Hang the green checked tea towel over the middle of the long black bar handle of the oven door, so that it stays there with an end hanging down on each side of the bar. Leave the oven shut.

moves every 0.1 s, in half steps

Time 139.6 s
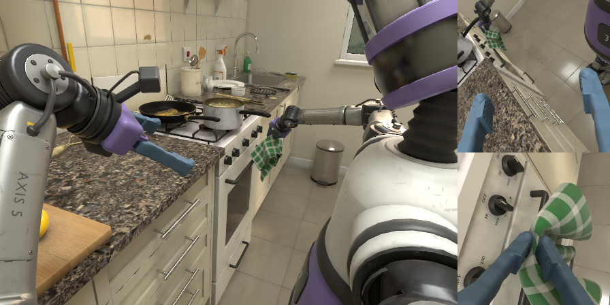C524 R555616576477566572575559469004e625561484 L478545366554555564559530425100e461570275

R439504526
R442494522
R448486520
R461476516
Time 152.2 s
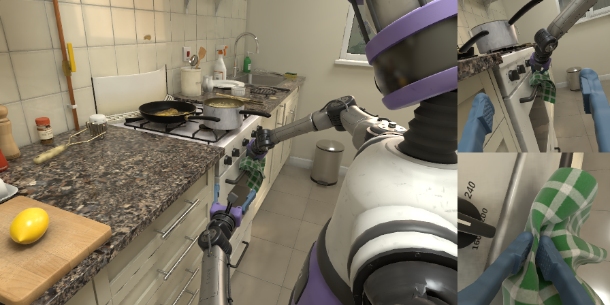C524 R531640567481569570578554468004e600562490 L510615452525483595597500475100e500623320

hold
hold
hold
hold
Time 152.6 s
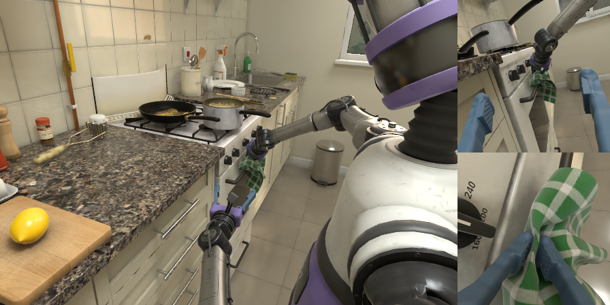C524 R531640567481569570578554468004e600562490 L510615452525483595597500475100e500623320

hold
hold
hold
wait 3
R510502502503500507500
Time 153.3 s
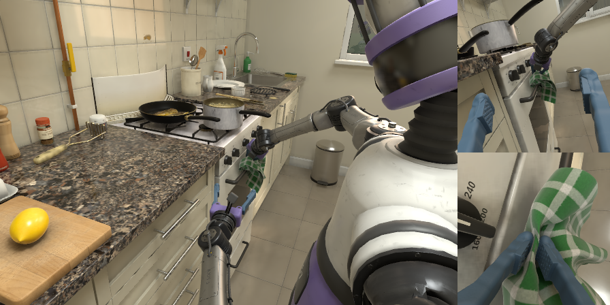C524 R532640567481569570578555468004e600562490 L510615452525483595597500475100e500623320

R515492505506500515500
R519484514506500515500
R519480525505500511500
R518482533
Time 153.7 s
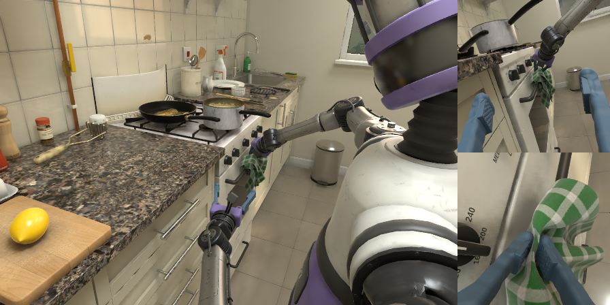C524 R535637570475564572572562470004e606562489 L510615452525483595597500475100e500623320

R516484539
R513480540
R509476537501500497500
R503472533500500496500
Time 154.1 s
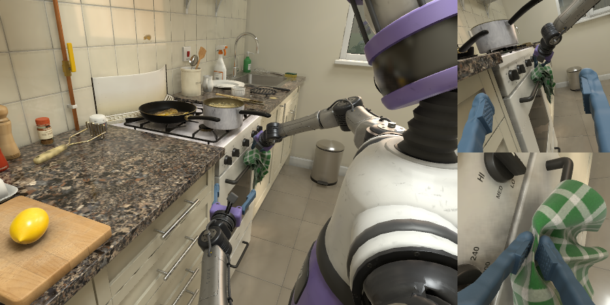C524 R538633578475564572573562470004e605561490 L510615452525483595597500475100e500623320

R497468529498500494500
R496462521
R495458515498500496500
R495458509
